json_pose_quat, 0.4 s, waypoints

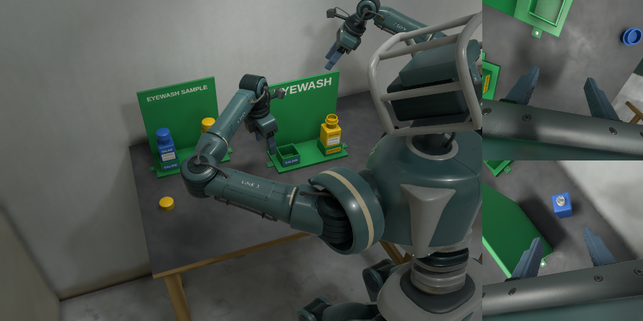R 608 -214 260, 31 38 -87, 76 -65 -2, 60. L 461 135 166, -2 -15 -99, -100 6 1, 68. Base. Camera -393 670 997, 66 -35 -66, -51 -86 -6
{"right": {"position": [0.608, -0.214, 0.260], "rotation": [0.114, -0.879, -0.403, -0.229], "gripper": 0.060}, "left": {"position": [0.461, 0.135, 0.166], "rotation": [0.059, 0.684, -0.726, 0.048], "gripper": 0.068}, "base": [0.000, 0.000, 0.000]}

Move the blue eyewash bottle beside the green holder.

{"right": {"position": [0.653, -0.173, 0.195], "rotation": [0.138, -0.835, -0.481, -0.231]}, "left": {"position": [0.478, 0.229, 0.144], "rotation": [0.059, 0.867, -0.485, 0.098]}}
